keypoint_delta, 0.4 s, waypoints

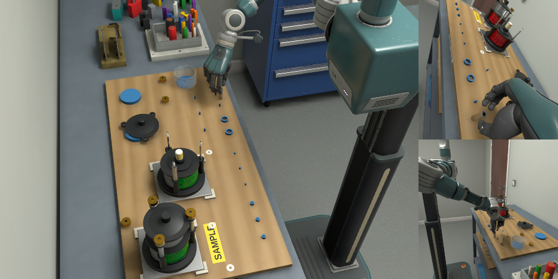R 37 1013 1197, -1 100 0, -46 0 -89, 25, tips 14 27 124, 24 67 126, 6 67 125, -10 40 66, -22 39 60. Base. Camera 1088, 0 73 68, 100 0 0

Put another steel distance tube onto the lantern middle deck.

R500510500502499505498499497t500500500i500500500m500500500r500501500l500500500 B500500500
